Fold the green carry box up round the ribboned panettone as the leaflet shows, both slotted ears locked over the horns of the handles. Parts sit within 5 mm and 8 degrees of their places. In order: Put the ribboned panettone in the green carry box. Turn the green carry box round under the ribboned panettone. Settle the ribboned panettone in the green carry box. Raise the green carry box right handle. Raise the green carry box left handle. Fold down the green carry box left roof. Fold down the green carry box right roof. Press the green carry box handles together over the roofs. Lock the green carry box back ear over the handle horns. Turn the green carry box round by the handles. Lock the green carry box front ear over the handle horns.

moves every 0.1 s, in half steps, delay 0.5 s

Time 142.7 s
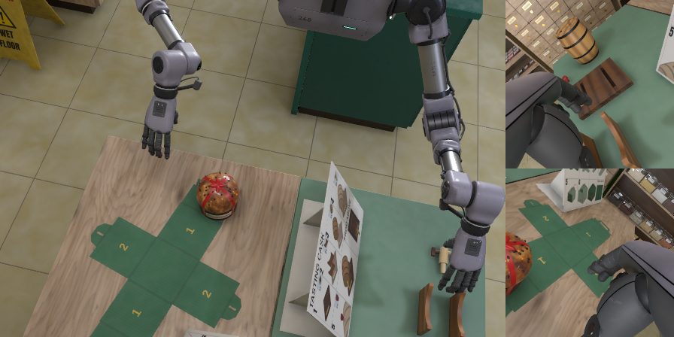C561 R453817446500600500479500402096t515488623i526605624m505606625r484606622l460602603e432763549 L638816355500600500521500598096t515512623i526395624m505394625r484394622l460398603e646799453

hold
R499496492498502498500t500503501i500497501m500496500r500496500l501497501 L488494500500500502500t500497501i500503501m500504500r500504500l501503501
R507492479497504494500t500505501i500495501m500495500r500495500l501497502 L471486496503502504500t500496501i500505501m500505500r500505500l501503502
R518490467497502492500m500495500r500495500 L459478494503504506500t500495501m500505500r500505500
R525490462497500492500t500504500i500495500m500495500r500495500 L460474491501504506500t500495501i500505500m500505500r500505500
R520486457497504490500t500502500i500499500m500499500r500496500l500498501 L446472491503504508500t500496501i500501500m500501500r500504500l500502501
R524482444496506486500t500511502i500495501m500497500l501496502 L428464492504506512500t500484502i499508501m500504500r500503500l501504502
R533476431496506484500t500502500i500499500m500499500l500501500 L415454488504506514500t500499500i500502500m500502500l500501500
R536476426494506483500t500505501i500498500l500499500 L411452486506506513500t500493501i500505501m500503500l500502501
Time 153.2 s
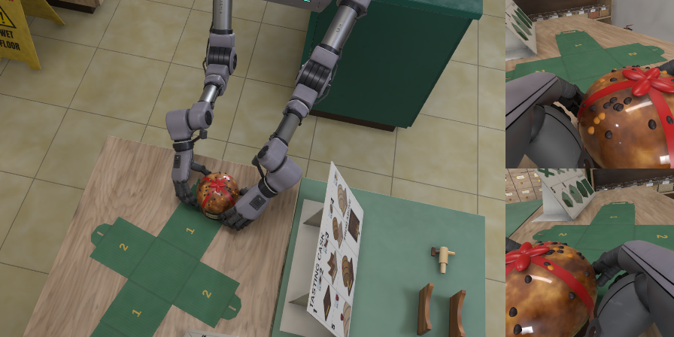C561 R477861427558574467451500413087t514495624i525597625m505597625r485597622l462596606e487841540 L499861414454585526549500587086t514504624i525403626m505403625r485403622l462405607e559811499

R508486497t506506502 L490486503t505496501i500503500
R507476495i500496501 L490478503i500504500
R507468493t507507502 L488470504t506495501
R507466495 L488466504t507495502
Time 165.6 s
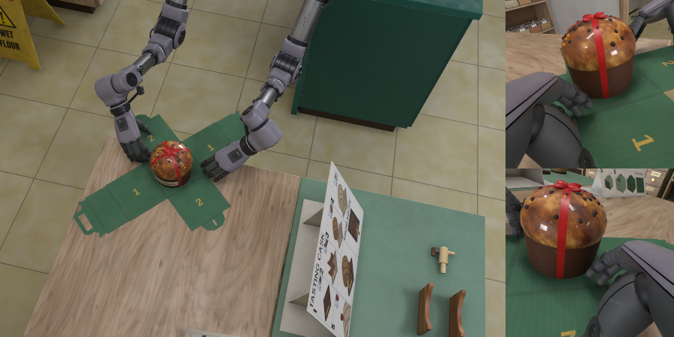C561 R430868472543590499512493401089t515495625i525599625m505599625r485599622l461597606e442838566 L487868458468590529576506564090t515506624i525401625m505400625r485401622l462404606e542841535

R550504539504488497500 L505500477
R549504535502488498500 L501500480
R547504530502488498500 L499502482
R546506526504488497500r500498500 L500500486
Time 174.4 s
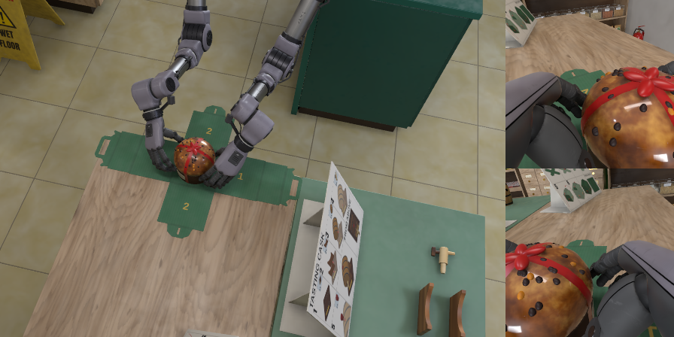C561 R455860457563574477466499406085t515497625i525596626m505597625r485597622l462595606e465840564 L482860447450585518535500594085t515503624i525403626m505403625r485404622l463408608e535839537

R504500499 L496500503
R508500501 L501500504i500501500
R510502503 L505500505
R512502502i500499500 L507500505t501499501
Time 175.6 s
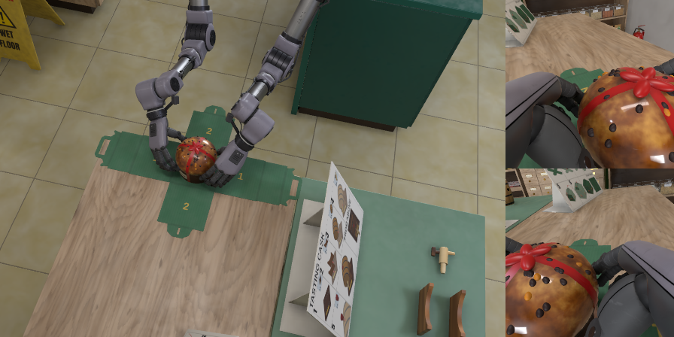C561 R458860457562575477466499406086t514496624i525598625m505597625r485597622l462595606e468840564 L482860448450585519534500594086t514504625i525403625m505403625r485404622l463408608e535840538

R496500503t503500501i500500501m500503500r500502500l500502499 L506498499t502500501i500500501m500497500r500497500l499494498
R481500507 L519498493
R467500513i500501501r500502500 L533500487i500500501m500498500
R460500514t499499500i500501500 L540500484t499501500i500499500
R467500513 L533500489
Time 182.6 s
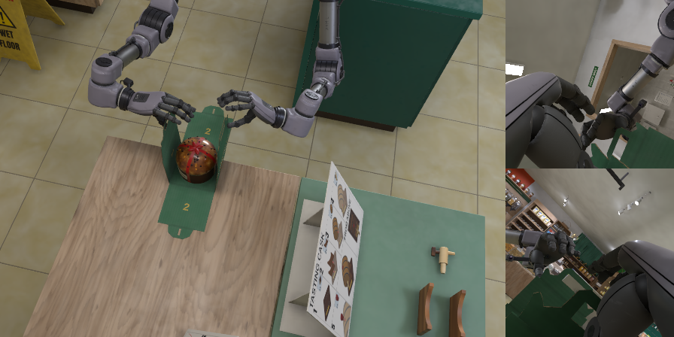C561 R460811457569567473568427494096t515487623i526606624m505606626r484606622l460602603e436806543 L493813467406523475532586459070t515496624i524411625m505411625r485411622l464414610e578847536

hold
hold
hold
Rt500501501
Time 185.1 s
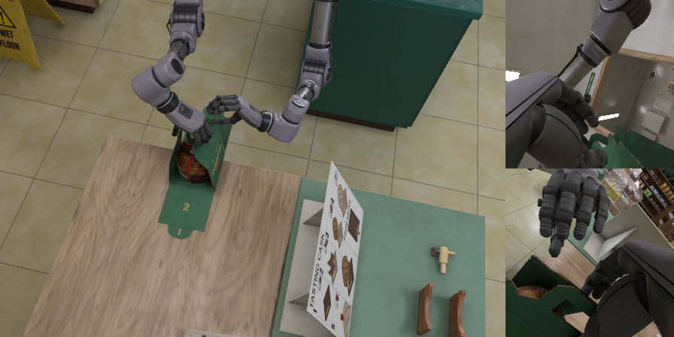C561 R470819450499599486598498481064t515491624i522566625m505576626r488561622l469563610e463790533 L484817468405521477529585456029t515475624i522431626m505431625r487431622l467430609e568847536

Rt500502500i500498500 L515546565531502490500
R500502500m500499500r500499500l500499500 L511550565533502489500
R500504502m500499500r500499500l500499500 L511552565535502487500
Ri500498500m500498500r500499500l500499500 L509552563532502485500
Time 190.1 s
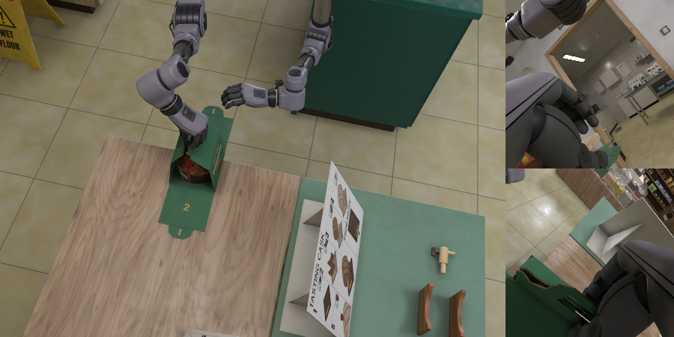C561 R472822449497599486598500481015t515517625i520547624m505546625r489547622l472548610e464791533 L495861514422563499563578501030t515476625i522431626m505431625r487431622l467430609e575858586

R502508500 L498514500
R502514500 L496526499500498498500
R502518500 L494532499
R502522500 L494532499
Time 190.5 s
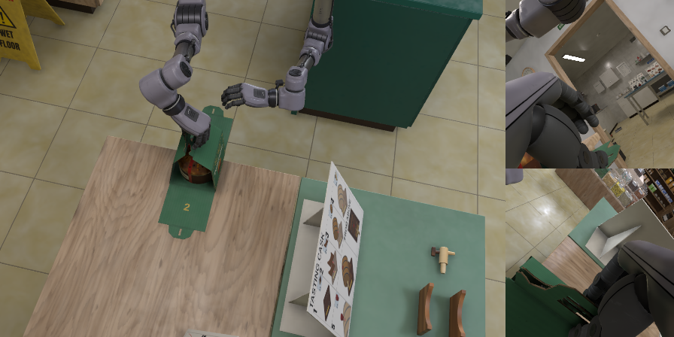C561 R473821449497599486598500481015t515516625i520547624m505546626r489547622l472548610e465790533 L495861514422563499563578501030t515476625i522431626m505431625r487431622l467430609e575858586

R500524500 L494530499
R500522502 L492526499500500498500
R498522502 L488520498
R498524502 L483512494
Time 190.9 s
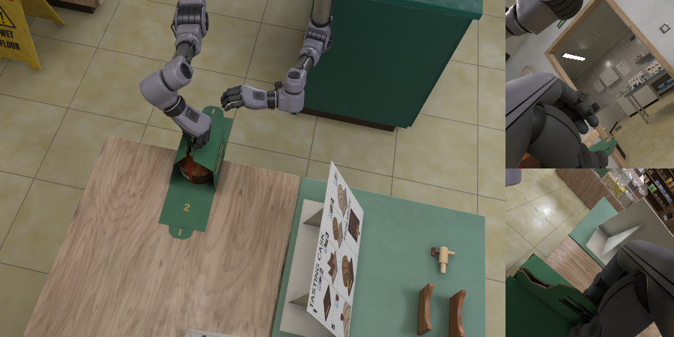C561 R473823449497599486598500481013t515518625i520546624m505546625r489547622l472548610e465791533 L494865513423564499564577502030t515476625i522431626m505431625r487431622l467430609e575858587

R496524501 L481504493
R496522501 L479500491
R496522501 L479500491
R496522501 L479500491
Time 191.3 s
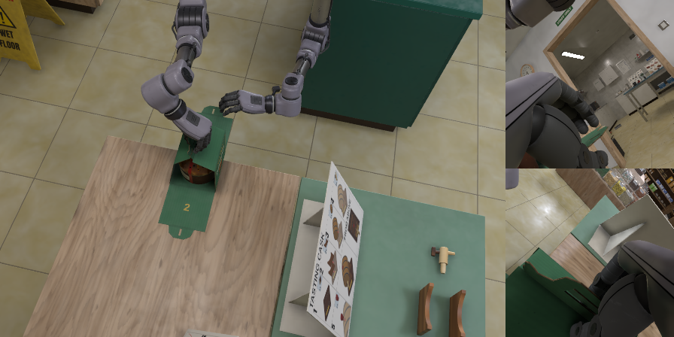C561 R474827449497599486598500481011t514520625i520546624m505546625r489547622l472548610e466793534 L493871513423564498564577502030t515476625i522431626m505431625r487431622l467430609e572858587

R496520501 L479500491
R498518500 L479500493
R498514500 L487500496
R498510502500500500500
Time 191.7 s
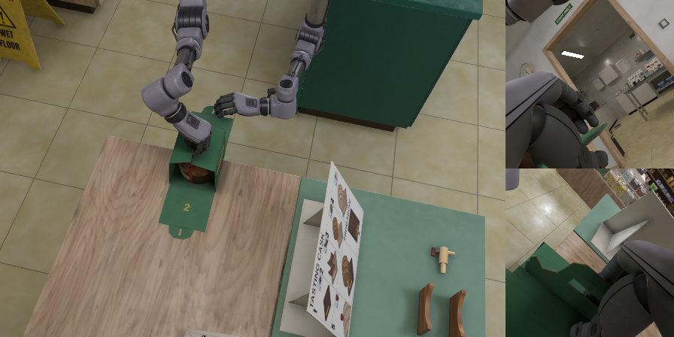C561 R473831449497599486598500481012t514519625i520547624m505546626r489547622l472548610e465794534 L488872511423564498564577502030t515476625i522431626m505431625r487431622l467430609e567859586

hold
hold
hold
hold
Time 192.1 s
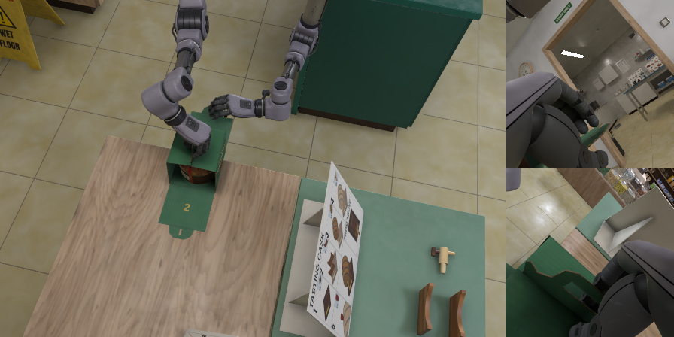C561 R473834449497599486598500481013t515518625i520547624m505546626r489547622l472548610e465795534 L484872509423564499564577502030t515476625i522431626m505431625r487431622l467430609e562858584

hold
hold
hold
hold
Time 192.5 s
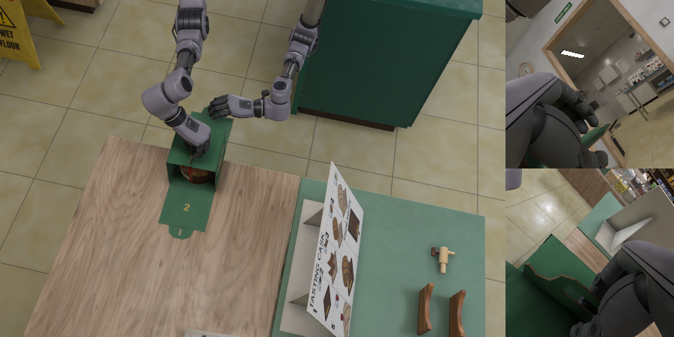C561 R473835449497599486598500481012t514519625i520546624m505546625r489547622l472548610e465796535 L484872509423564498564577502030t515476625i522431626m505431625r487431622l467430609e561858584

Rt501510498i500495498m500498498r500499499
Rt502524494i499489495m500494497r500497499
Rt503525493i499488494m500494496
Rt502521493i499490495r500498499
Ri499489494m500495497
Rt503520493i499488494r500499499
Rt503521493
Rt503523492i499487493m500494496
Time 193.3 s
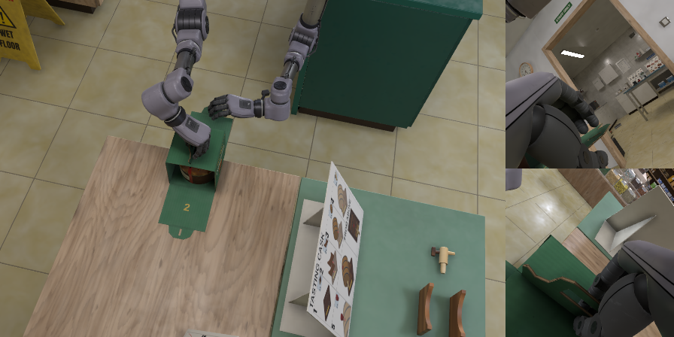C561 R473835449497599486598500481000t515529623i520543623m505543624r489545621l472548610e465796535 L484872509423564498564577502030t515476625i522431626m505431625r487431622l467430609e561858584

R496500501
R490500501t503525490i499486492
R486502502
R484502502t504527489i499484491m500493495
R486500502
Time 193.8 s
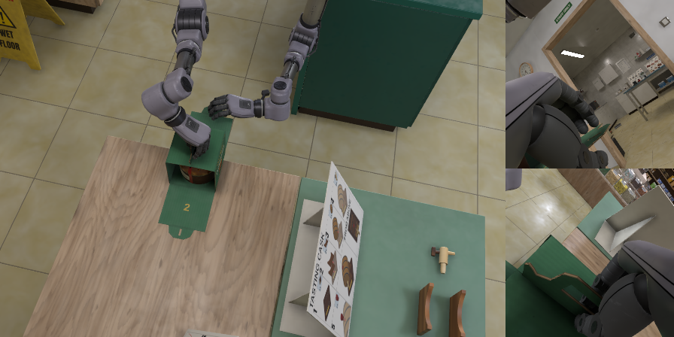C561 R473835449497599486598500481000t515530623i520543623m505543624r489544620l472548610e465796535 L484872509423564498564577502030t515476625i522431626m505431625r487431622l467430609e561858584

R488500502t504528488i499483490m500492495r500498499
R490500501
Rt504530487i499482489m500491495
R504500499
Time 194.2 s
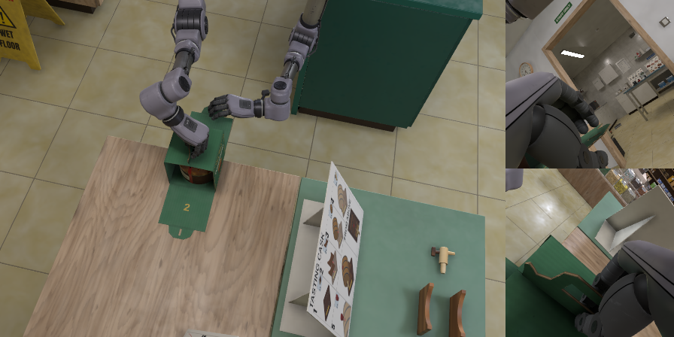C561 R471835449497599486598500481000t515531622i520543623m505544624r489544620l472548610e464796535 L484872509423564498564577502030t515476625i522431626m505431625r487431622l467430609e561858584

R514502498
R520502497
R522502495
R516500496
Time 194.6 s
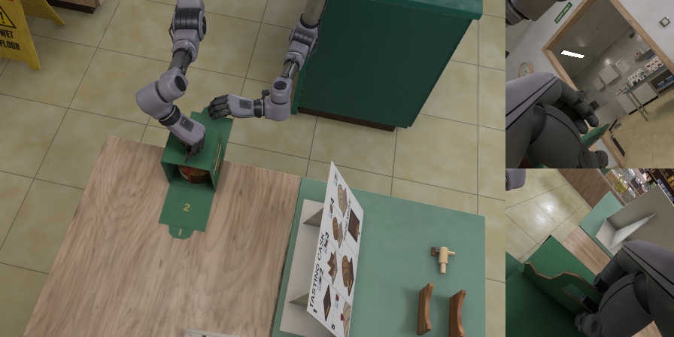C561 R469835450497599486598500481000t515531622i520543623m505544623r489544620l472548610e463796535 L484872509423564498564577502030t515476625i522431626m505431625r487431622l467430609e561858584

hold
L500500500
hold
hold
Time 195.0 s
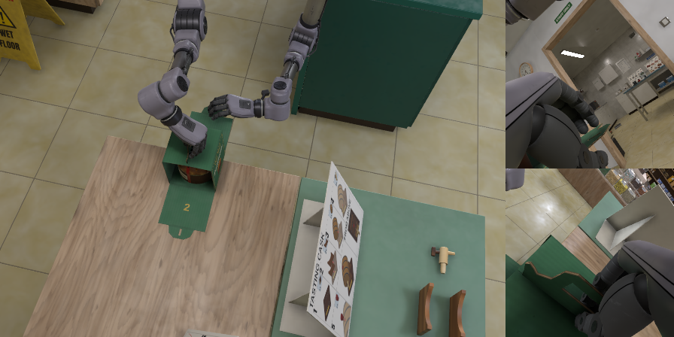C561 R471835450497599486598500481000t515531622i520543623m505544624r489544620l472548610e464796535 L484872509423564498564577502030t515476625i522431626m505431625r487431622l467430609e561858584

L500480500500500502500
L500458500501500504500
L499446496499500506500
L501442494499500510500
R498500500 L502438488500500512500
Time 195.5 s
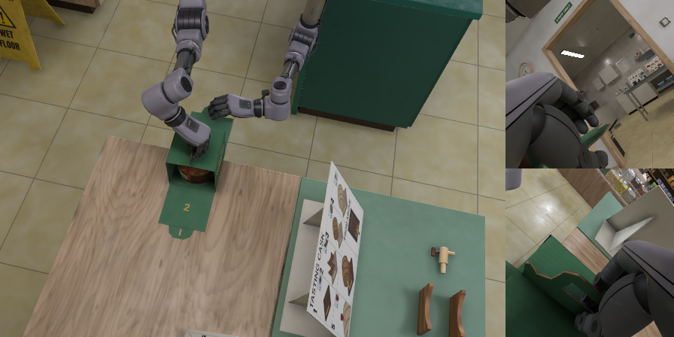C561 R473835449497599486598500481000t515531622i520543623m505544624r489544620l472548610e465796535 L484872510423564498564577502030t515476625i522431626m505431625r487431622l467430609e561858584

L501434482500498514500
L499436476500494516500
R500502500 L498438472499490520500
L499440466497486521500
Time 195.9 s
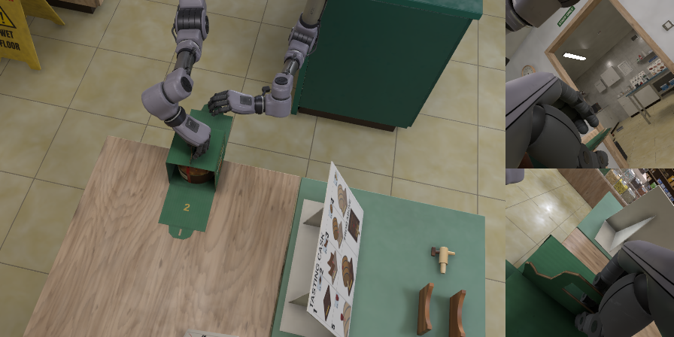C561 R473835449497599486598500481000t515531622i520543623m505544624r489544620l472548610e465796535 L484865509422562498562578502030t515476625i522431626m505431625r487431622l467430609e561858584

L498446460497482523500
L496450456497480523500
L495456452497478521500t500499499
L493460449496478517500
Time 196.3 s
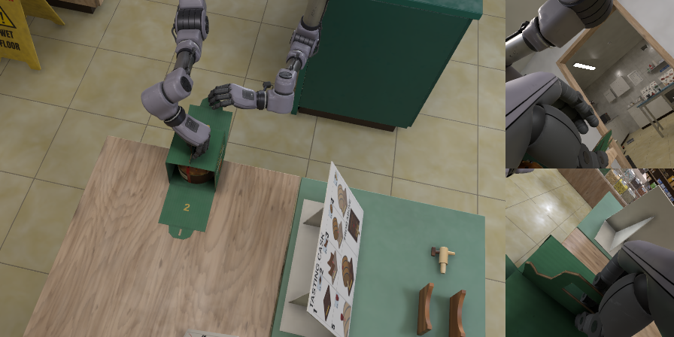C561 R473835449497599486598500481000t515531622i520543623m505544624r489544620l472548610e465796535 L484851506416554497554584503030t515476625i522431626m505431625r487431622l467430609e562858580

L492466447498478512500
L491474451499480506500t499499500
L491480453498482502500
L490484459498486500500
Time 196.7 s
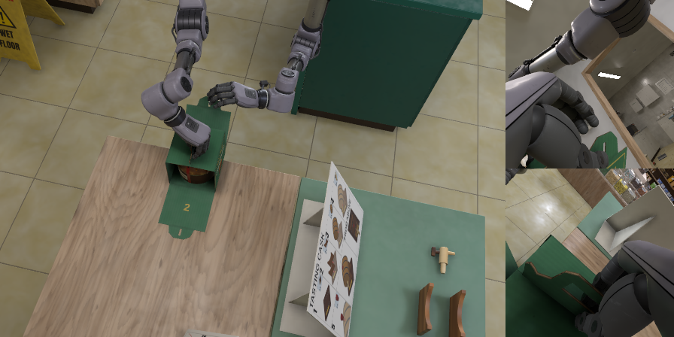C561 R473835449497599486598500481000t515531622i520543623m505544624r489544620l472548610e465796535 L483838497410540485539592507030t515476625i522431626m505431625r487431622l467430609e563858577

L492488461500488500500
L493492465500490500500
L494494471500492500500
Rt505530487i499481489m500491494r500497499 L497496482
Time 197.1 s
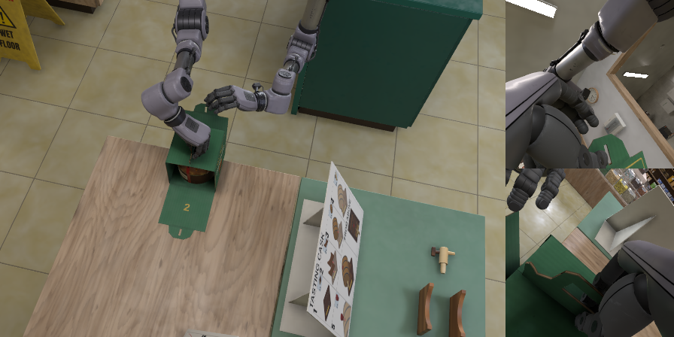C561 R473835449497599486598500481000t515531622i520543623m505544624r489544620l472548610e465796535 L481831485410531471530595510030t515476624i522431626m505431625r487431622l467430609e558858574

Lt500500501
hold
hold
hold
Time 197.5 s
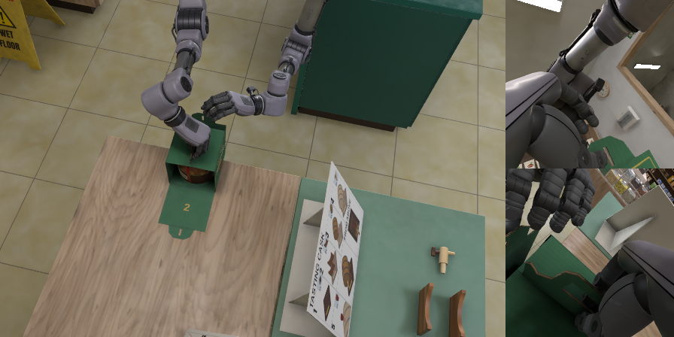C561 R473835449497599486598500481000t515531622i520543623m505544624r489544620l472548610e465796535 L480828477412531463528595513029t515475624i522431626m505431625r487431622l467430609e554857569

hold
L499500496t500501499
R502500500 L499500492
L498498488
L498498488
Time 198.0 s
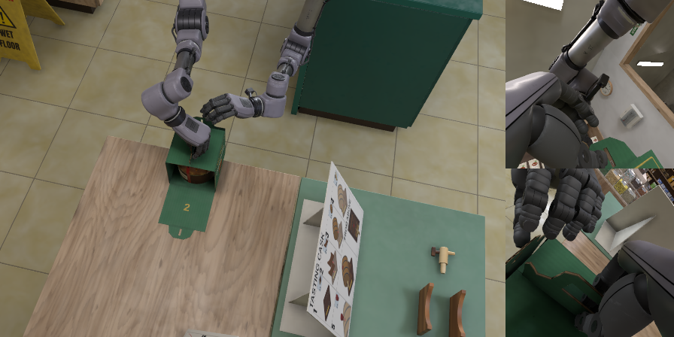C561 R473835449497599486598500481000t515531623i520543623m505543624r490544620l472548610e465796535 L479828474413531461528595513029t515475625i522431626m505431625r487431622l467430609e553856568

L496498488
L496500488500498500500
L498500488
L498500488
L499502490t499499501
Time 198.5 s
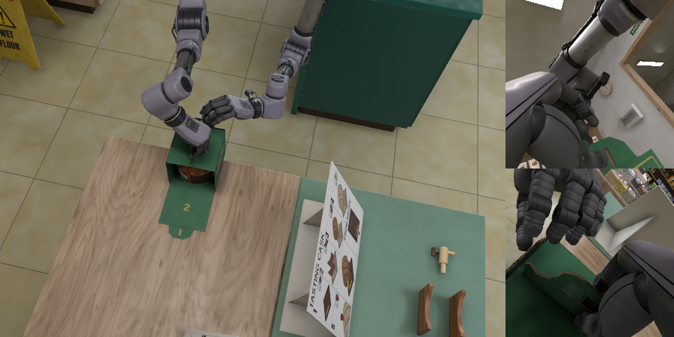C561 R473835449497599486598500481000t515531623i520543623m505543624r490544620l472548610e465796535 L479828473413531461528595513030t515476624i522431626m505431625r487431622l467430609e553856566

L497504492
L497504492
R500500500 L500500500t497502500
Rr500497498 Lt496503500
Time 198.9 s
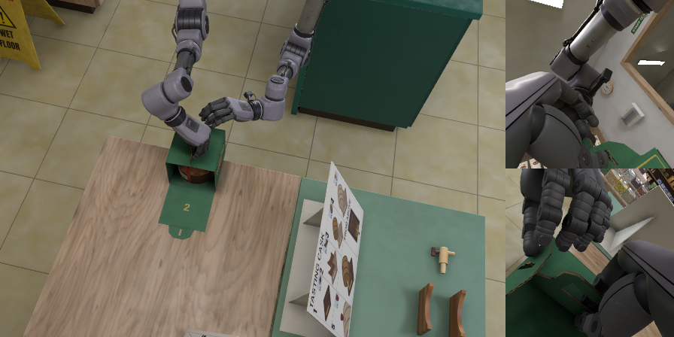C561 R473835449497599486598500481000t515531623i520543623m505543624r490544620l472548610e465796535 L479827471413531461528595513030t516476624i522431626m505431625r487431622l467430609e553856565

Lt496503500
hold
L500500500t497503500
hold
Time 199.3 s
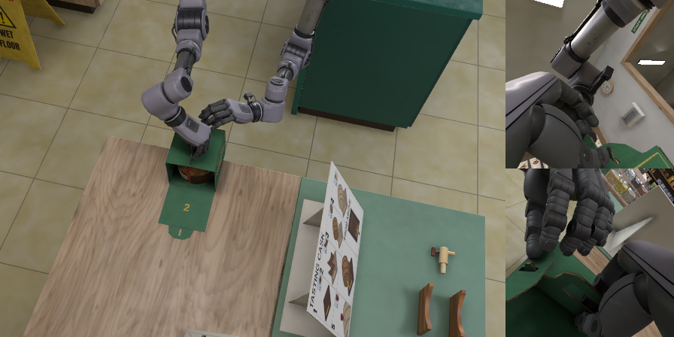C561 R473835449497599486598500481000t515531623i520543623m505543624r490544620l472548610e465795534 L478828469413531461528595514027t518473625i522431626m505431625r487431622l467430609e553856563

L498502498t497504500
L497504496
L495504493
L495504491
L495502491t498505501
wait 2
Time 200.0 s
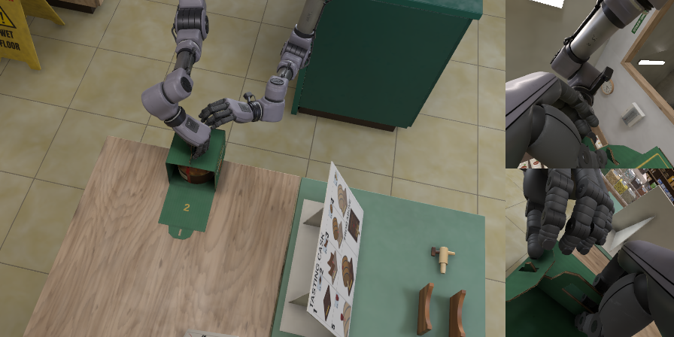C561 R473835449497599486598500481000t515531623i520543623m505543624r490544620l472548610e465795534 L478828470413531461528595513028t515474624i522431626m505431625r487431622l467430609e553856564

L497504496t496506501
Lt496507501
L502504502
L513502520
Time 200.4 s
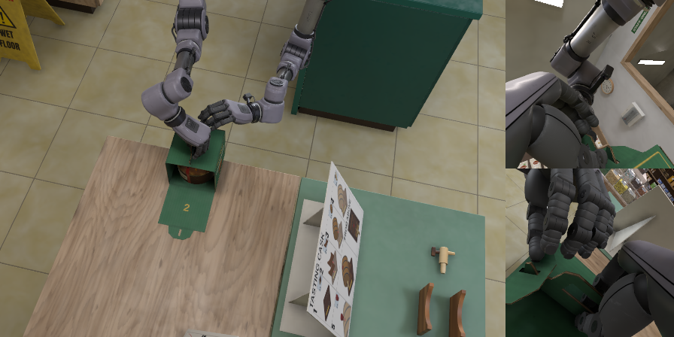C561 R473835449497599486598500481000t515531623i520543623m505543624r490544620l472548610e465795534 L478828469413531461528595514028t516474624i522431626m505431625r487431622l467430609e553855563

L528502539t496508501
L539502545t498503501
L546500540t502497500
L559500530t503495499
L570500523
L579500517
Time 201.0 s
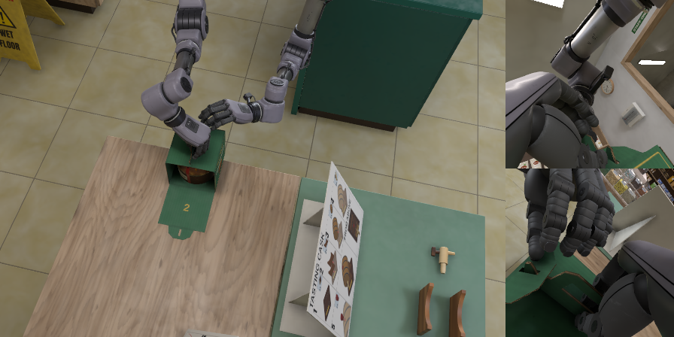C561 R473835449497599486598500482000t515531623i520543623m505543624r490544620l472548610e465795534 L479828470414531461528595513031t514477625i522431626m505431625r487431622l467430609e553856564

L573500514
Rt505530487i498480488 L541500506
L510500501
hold
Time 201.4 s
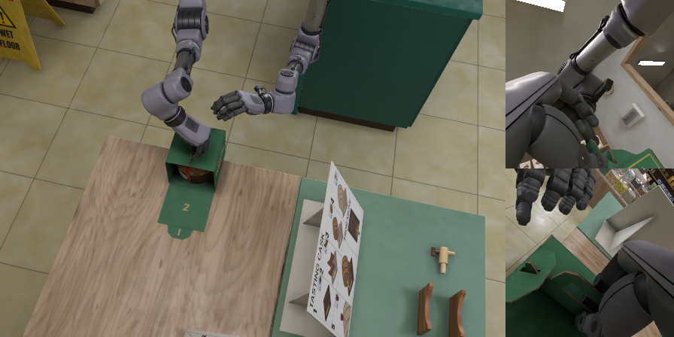C561 R473835449497599486598500481000t515531623i520543623m505543624r490544620l472548610e465795534 L489828478414531460528595513032t514478625i522431626m505431625r487431622l467430609e565858572

hold
R498500500
R492500503 B501500502
R487500508500502500500 B501500506
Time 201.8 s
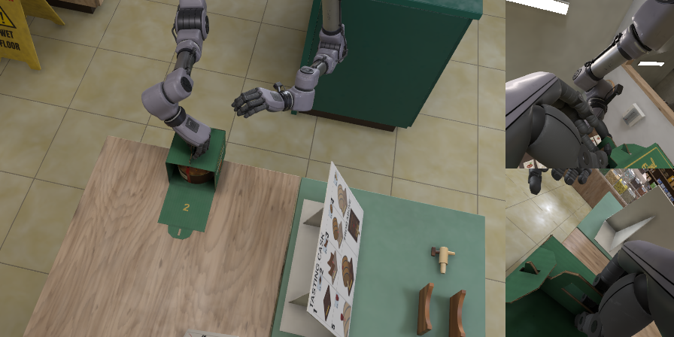C561 R473835449497599486598500481000t515531623i520543623m505543623r490544620l472548610e465796534 L503828481414531461528595513030t515476624i522431626m505431625r487431622l467430609e587856571

R479500511500504500500 B502500509
R474500514500506500500 B503500512
R468500517500506500500 B504500515
R462500519500508500500 B504500518
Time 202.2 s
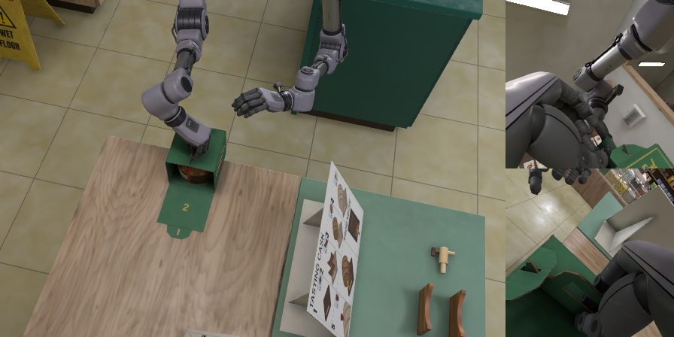C561 R473835449497599486598500481000t515531623i520543623m505543623r490543620l472548610e465796534 L503828481414531461528595513030t515476624i522431626m505431625r487431622l467430609e587856571

R461500524500508500500 B505500520
R457500526500508500500 B505501521
R455500525500508500500 B505501522
R455502526500508500500 B505500523
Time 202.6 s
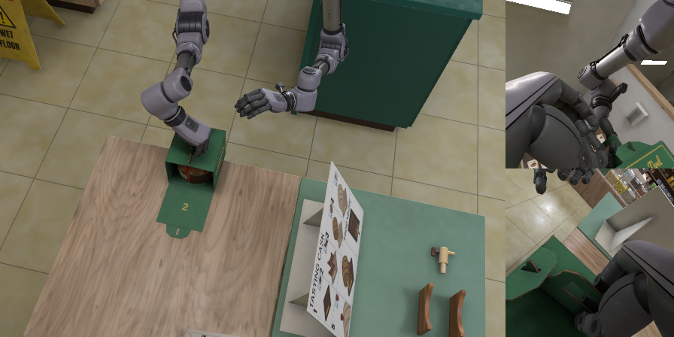C561 R472835449497599486598500481000t515531623i520543623m505543623r490543620l472548610e465800534 L506828480414531459528595514030t515476624i522431626m505431625r487431622l467430609e588856572

R457500526500508500500 B506500522
R457500524502508500500 B506500522
R459500522500508500500 B505501520
R465500521500508500500 B504500518
